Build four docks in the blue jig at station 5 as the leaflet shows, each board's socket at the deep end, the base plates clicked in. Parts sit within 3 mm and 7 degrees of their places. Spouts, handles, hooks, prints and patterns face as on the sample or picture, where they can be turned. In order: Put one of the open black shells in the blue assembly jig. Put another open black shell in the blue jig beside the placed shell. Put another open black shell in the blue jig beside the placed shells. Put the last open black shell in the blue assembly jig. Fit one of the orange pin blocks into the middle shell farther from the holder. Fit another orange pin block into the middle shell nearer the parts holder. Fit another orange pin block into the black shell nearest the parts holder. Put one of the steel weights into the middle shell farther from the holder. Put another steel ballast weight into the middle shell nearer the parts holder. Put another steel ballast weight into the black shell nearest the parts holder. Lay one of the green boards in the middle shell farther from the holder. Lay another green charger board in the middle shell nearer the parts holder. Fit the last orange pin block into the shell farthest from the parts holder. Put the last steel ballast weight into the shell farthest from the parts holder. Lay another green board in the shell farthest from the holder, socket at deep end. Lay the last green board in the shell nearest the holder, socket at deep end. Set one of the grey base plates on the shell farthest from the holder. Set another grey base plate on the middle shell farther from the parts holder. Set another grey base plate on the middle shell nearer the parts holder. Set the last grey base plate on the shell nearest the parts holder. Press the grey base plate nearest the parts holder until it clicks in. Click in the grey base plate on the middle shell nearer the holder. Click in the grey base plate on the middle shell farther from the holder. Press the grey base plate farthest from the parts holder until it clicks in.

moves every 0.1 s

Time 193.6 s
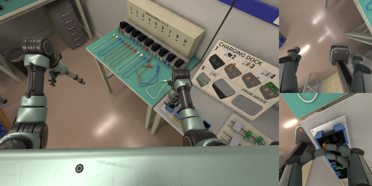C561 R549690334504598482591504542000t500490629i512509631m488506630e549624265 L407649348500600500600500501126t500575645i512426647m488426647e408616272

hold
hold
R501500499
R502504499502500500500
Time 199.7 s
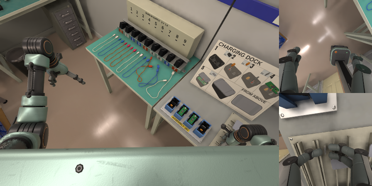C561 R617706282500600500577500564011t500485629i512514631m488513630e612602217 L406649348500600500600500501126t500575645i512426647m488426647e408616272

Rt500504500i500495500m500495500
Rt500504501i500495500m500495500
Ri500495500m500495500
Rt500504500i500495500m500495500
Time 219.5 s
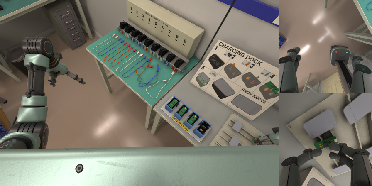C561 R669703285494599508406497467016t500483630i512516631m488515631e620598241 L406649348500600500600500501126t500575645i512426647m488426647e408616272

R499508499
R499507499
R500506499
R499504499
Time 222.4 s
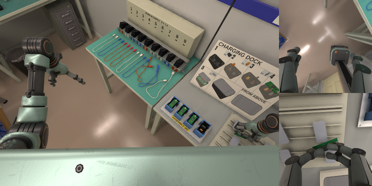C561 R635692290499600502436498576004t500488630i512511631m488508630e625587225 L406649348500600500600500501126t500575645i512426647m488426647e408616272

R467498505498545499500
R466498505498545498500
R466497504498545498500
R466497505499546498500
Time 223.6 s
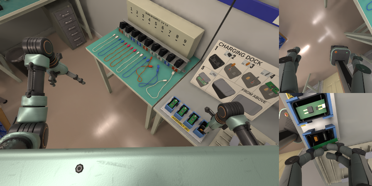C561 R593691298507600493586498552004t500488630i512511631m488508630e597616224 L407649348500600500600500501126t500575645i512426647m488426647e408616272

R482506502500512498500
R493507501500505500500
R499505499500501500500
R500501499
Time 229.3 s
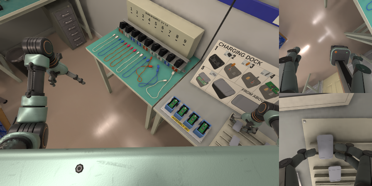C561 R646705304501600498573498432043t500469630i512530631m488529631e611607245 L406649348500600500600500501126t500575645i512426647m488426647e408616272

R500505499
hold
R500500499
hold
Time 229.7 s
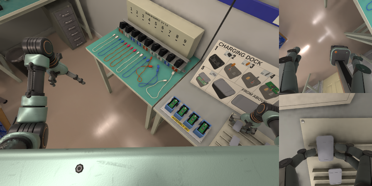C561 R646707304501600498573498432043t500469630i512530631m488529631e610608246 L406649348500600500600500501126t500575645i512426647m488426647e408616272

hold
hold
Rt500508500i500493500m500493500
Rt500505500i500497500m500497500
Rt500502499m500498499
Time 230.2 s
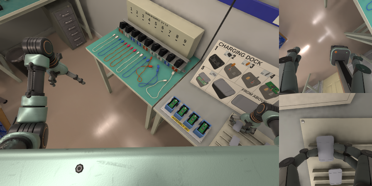C561 R646707305501600498573498432035t500474630i512526631m488526631e610608246 L406649348500600500600500501126t500575645i512426647m488426647e408616272

Rt500498500m500499500
Rt500500499i500498499m500498499
hold
Rt500505500i500495500m500495500
Rt500502501m500499501
Rt500501500i500499500
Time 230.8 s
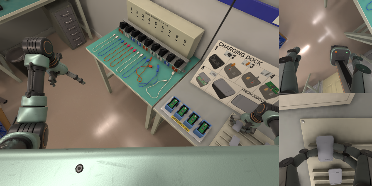C561 R646706305501600498573498432034t500474630i512525631m488525631e610608246 L406649348500600500600500501126t500575645i512426647m488426647e408616272

Rt500501499m500499499
R499496499
R498487499
R493478501t500503499i500498499m500498499
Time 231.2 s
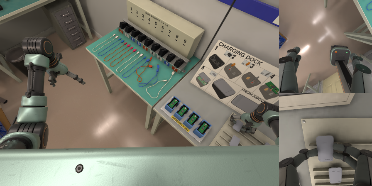C561 R646705304501600498573498432034t500474630i512525631m488525631e611607244 L406649348500600500600500501126t500575645i512426647m488426647e408616272

R481471506501500500500
R467471511
R454478515500501500500
R447487517
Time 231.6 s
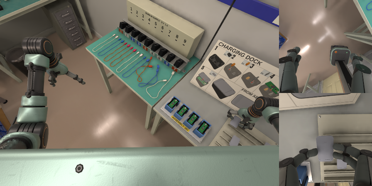C561 R634694309502600499573498432034t500474630i512525630m488525631e613605239 L406649348500600500600500501126t500575645i512426647m488426647e408616272

R444493519
R443496519
R445497519500501500500
R444497518
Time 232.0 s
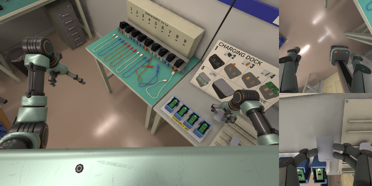C561 R611693317502600499572498431034t500474630i512525630m488525631e602614241 L406649348500600500600500501126t500575645i512426647m488426647e408616272

R445497518500501500500
R444498518
R445497519500501500500
R445497519
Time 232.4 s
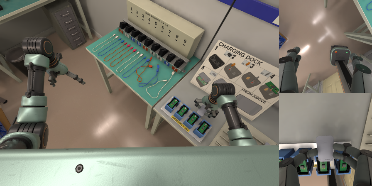C561 R589692325502600498571498430034t500474630i512525630m488525631e585624247 L406649348500600500600500501126t500575645i512426647m488426647e408616272

R446497519501501501500
R446498518
R446498517500501500500
R448499517
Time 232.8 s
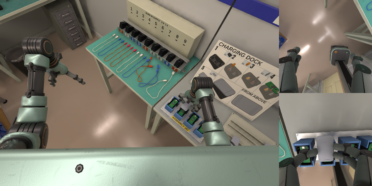C561 R566691333501600499570498429034t500474630i512525630m488525631e565627254 L407649348500600500600500501126t500575645i512426647m488426647e408616272

R454500515
R465502512
R480506506
R493507502
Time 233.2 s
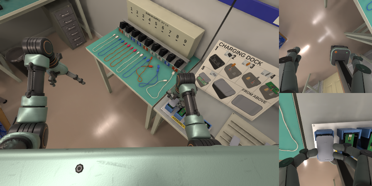C561 R552692339502600499570498429034t500474630i512525630m488525631e553626260 L407649348500600500600500501126t500575645i512426647m488426647e408616272

hold
hold
hold
R500499499
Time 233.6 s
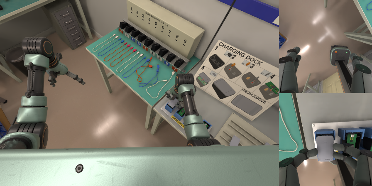C561 R551694339501600499570498429034t500474630i512525630m488525631e552626260 L407649348500600500600500501126t500575645i512426647m488426647e408616272

hold
hold
R501500499
R501502498
R502504498
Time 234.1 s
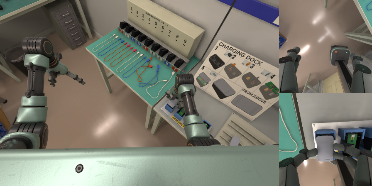C561 R551694339501600499570498429034t500474630i512525630m488525631e552626260 L407649348500600500600500501126t500575645i512426647m488426647e408616272

R501504498
R501503499
hold
R501500499
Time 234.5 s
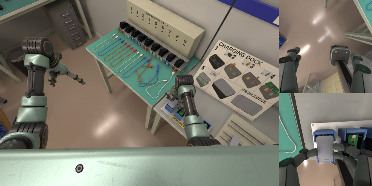C561 R551696338501600499570498429034t500474630i512525630m488525631e552626260 L407649348500600500600500501126t500575645i512426647m488426647e408616272

hold
hold
hold
hold
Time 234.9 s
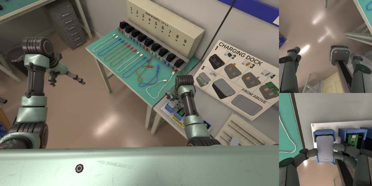C561 R552696338501600499570498429034t500474630i512525630m488525631e552626260 L407649348500600500600500501126t500575645i512426647m488426647e408616272

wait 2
Rt500502500i500499500m500499500
Rt500501500
Rt500499500i500501500m500501500
Rt500497500i500503500m500503500
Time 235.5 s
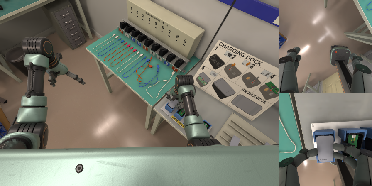C561 R552696338501600499570498429034t500474630i512525631m488525631e552626260 L407649348500600500600500501126t500575645i512426647m488426647e408616272

Rt500495500i500504500m500504500
Rt500496500i500504500m500504500
hold
hold
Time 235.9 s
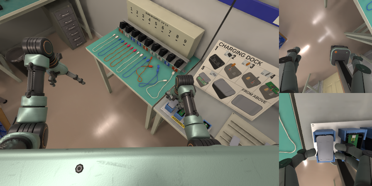C561 R552696338501600499570498429043t500469630i512529631m488529631e552626260 L407649348500600500600500501126t500575645i512426647m488426647e408616272

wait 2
R501497498
R505492496
R512488491
R525489482500499500500
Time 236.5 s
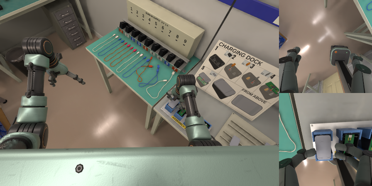C561 R554693337501600499570498429043t500469630i512529631m488529631e554627258 L407649348500600500600500501126t500575645i512426647m488426647e408616272

R537493475
R545497469
R548499467500499500500
R549500466500498500500
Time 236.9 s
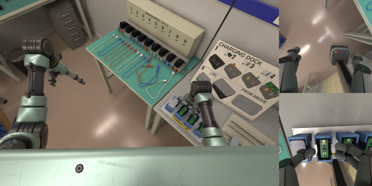C561 R570691326502600499571498430043t500469630i512529631m488529631e569628246 L407649348500600500600500501126t500575645i512426647m488426647e408616272

R548500467500498500500
R547500468500498500500
R546501468
R548501466500498500500
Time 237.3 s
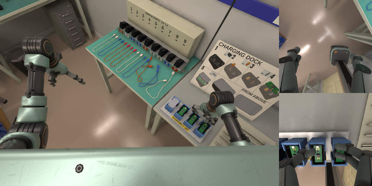C561 R587692314502600499573498432043t500469630i512529631m488529631e590622234 L406649348500600500600500501126t500575645i512426647m488426647e408616272

R548500466
R548500466500498500500
R546500467
R546500467499498500500
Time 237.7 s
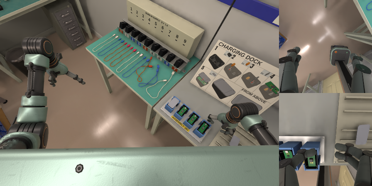C561 R608692299502600499575498434043t500469630i512529631m488529631e610606224 L406649348500600500600500501126t500575645i512426647m488426647e408616272

R547501467
R546504468500499500500
R543509470
R535516475500499500500
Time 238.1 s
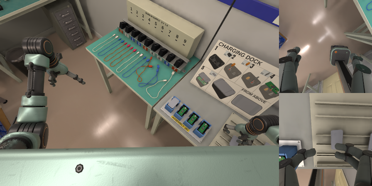C561 R627694286501600499576498435043t500469630i512529631m488529631e623590221 L406649348500600500600500501126t500575645i512426647m488426647e408616272

R524519483
R511517491
R503512496
R499506499
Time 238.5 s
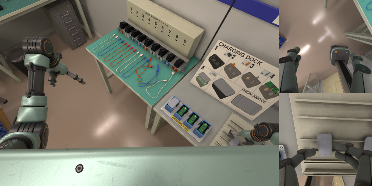C561 R634702281501600499576498435043t500469630i512529631m488529631e620594221 L406649348500600500600500501126t500575645i512426647m488426647e408616272

hold
hold
hold
R499501499501500500500
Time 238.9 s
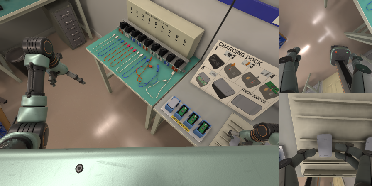C561 R634702281501600499576498435043t500469630i512529631m488529631e620594221 L406649348500600500600500501126t500575645i512426647m488426647e408616272

R498504500501500499500
R498507500501500499500
R499508500
R500507499
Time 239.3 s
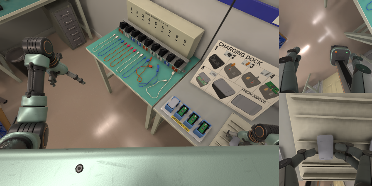C561 R633705281502600500576498435043t500469630i512529631m488529631e617597221 L406649348500600500600500501126t500575645i512426647m488426647e408616272

R499505499
R499503499
hold
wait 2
Rt500507500i500494500m500494500
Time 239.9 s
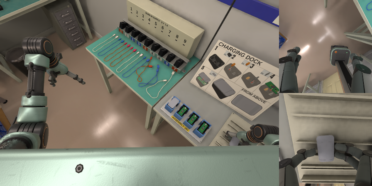C561 R633707282502600500576498435043t500469630i512529631m488529631e616599221 L406649348500600500600500501126t500575645i512426647m488426647e408616272

Ri500489500m500489500
hold
Rt500499499i500500499m500500499
Rt500501499i500500499m500500499
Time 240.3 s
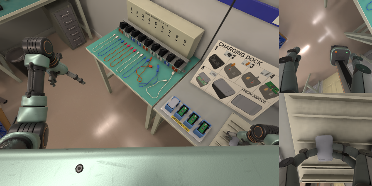C561 R633706282502600500576498435033t500472630i512523631m488523631e616599221 L406649348500600500600500501126t500575645i512426647m488426647e408616273

hold
R500497500t500501499
R500489500
R496480501
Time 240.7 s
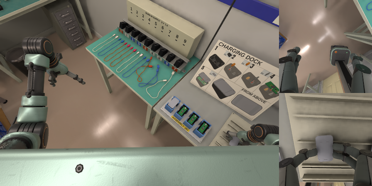C561 R633705282502600500576498435034t500473629i512524630m488524631e617598221 L406649348500600500600500501126t500575645i512426647m488426647e408616272

R487471507
R476469513500501500500
R465475520
R457484525500502500500
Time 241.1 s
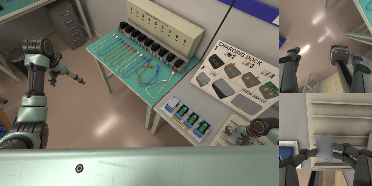C561 R627695286502600500576498435034t500473629i512524630m488524631e622591221 L406649348500600500600500501126t500575645i512426647m488426647e408616273

R453491529
R451495530500502501500
R452497529500502501500
R453497528500502500500
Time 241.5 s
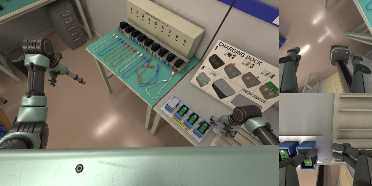C561 R606692299502600500574499433034t500473629i512524630m488524631e609608224 L406649348500600500600500501126t500575645i512426647m488426647e408616272

R452497529500502500500
R453497529500502500500
R452497529500502500500
R452497529500502500500
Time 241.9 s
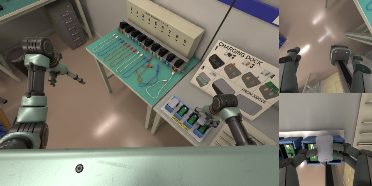C561 R589691310502600500572498431034t500473629i512524630m488524631e588622233 L406649348500600500600500501126t500575645i512426647m488426647e408616272

R454498528
R455499527500501500500
R462501523500501500500
R470503518
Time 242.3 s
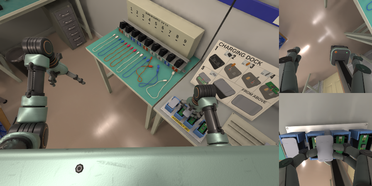C561 R568691323502600499571498429034t500473629i512524630m488524631e568628244 L407649348500600500600500501126t500575645i512426647m488426647e408616272

R484507509500501501500
R493508503
R500505500500500500500
R501501499
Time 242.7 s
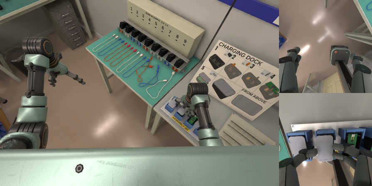C561 R564694326501600499570498429034t500473629i512524630m488524631e563628247 L407649348500600500600500501126t500575645i512426647m488426647e408616272

hold
hold
hold
R501500498
R502502497500500499500
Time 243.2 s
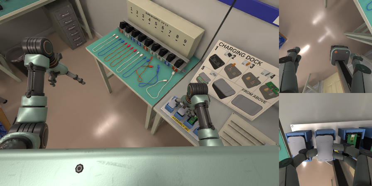C561 R564694326502600499570498429034t500473629i512524630m488524631e563628247 L407649348500600500600500501126t500575645i512426647m488426647e408616272

R502504497
R501505498
hold
R500501499
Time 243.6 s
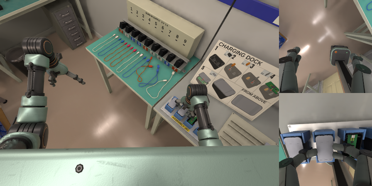C561 R564696325502600498570497429034t500473629i512524630m488524631e563628247 L407649348500600500600500501126t500575645i512426647m488426647e408616272

hold
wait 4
Rt500499500i500501500m500501500
Rt500497500i500503500m500503500
Rt500495500i500504500m500504500
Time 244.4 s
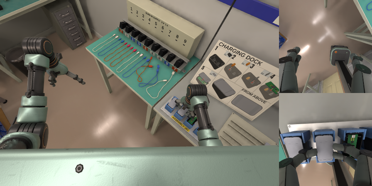C561 R564696325502600499570497429035t500472629i512525631m488525631e563628247 L407649348500600500600500501126t500575645i512426647m488426647e408616272

Ri500504500m500504500
Rt500498500i500503500m500503500
Ri500502500m500502500
R502497498t500501501
